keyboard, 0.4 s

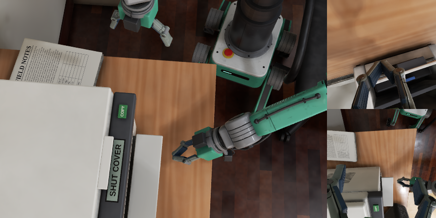R -57 902 516, 0 100 0, 94 0 -35, 116. L 32 1176 285, -75 64 -15, 8 -14 -99, 0. Camera 1233, 0 94 34, 100 0 0

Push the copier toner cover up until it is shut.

L> a31 f4 w3
